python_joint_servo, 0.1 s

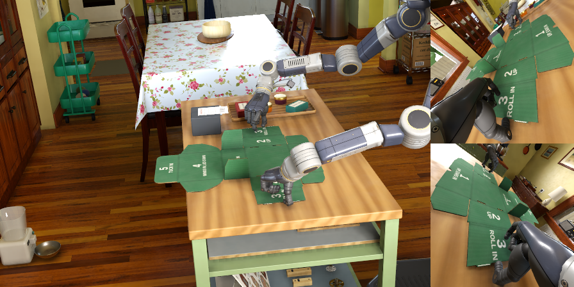R joints 31 55 -42 33 79 -70 -82, 632 -250 4, 8 13 -99, 48 86 15, 34, tips 14 13 109, 15 81 111, 6 44 74, -10 40 66, -21 39 60. L joints 39 59 -64 34 99 -65 -83, 623 280 3, 8 -13 -99, -51 85 -15, 34, tips 14 -13 109, 16 -81 110, 6 -44 74, -10 -40 66, -21 -39 60. Torso joints 667. Base. Camera 778 1797 866, 1 -91 -40, -100 2 -7
right.servo_j([0.545, 0.953, -0.733, 0.584, 1.382, -1.215, -1.440])
right.gripper.move(0.034)
right.move_thumb(0.014, 0.013, 0.109)
right.move_index(0.015, 0.081, 0.111)
right.move_middle(0.006, 0.044, 0.074)
right.move_ring(-0.010, 0.040, 0.066)
right.move_little(-0.021, 0.039, 0.060)
left.servo_j([0.685, 1.030, -1.116, 0.596, 1.721, -1.132, -1.451])
left.gripper.move(0.034)
left.move_thumb(0.014, -0.013, 0.109)
left.move_index(0.016, -0.081, 0.110)
left.move_middle(0.006, -0.044, 0.074)
left.move_ring(-0.010, -0.040, 0.066)
left.move_little(-0.021, -0.039, 0.060)
torso.move(0.667)
base.move(0.000, 0.000, 0.000)

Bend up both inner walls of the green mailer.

right.servo_j([0.545, 0.943, -0.737, 0.616, 1.376, -1.215, -1.413])
right.move_thumb(0.015, 0.013, 0.110)
right.move_index(0.016, 0.080, 0.110)
left.servo_j([0.687, 1.022, -1.120, 0.624, 1.714, -1.125, -1.426])
left.move_thumb(0.015, -0.013, 0.110)
left.move_middle(0.006, -0.044, 0.075)
left.move_ring(-0.010, -0.040, 0.067)
